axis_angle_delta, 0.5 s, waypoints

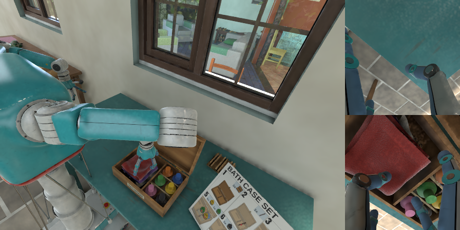R 284 -361 126, 0 0 -100, -2 -100 0, 48, tips 0 -32 123, 73 0 123, 0 30 123, -73 0 123. L 325 337 159, 0 -13 -99, 0 -99 13, 84, tips 0 15 123, 94 0 111, 0 -83 118, -96 0 108. Base. Camera -80 -699 811, 67 42 -61, 59 -80 10

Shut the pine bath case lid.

right position: 0.5 0.3 4.9; rotation: 0.03 0.04 1.00 0.9; gripper: 4.7; thumb: 0.0 0.0 0.0; index: 0.1 0.0 0.0; middle: 0.0 -0.1 0.0; ring: -0.1 0.0 0.0
left position: 0.0 0.0 0.0; gripper: 8.4; thumb: 0.0 0.0 0.0; index: 0.1 0.0 -0.1; middle: 0.0 0.0 0.0; ring: 0.0 0.0 0.0
base: 0.0 0.0 0.0
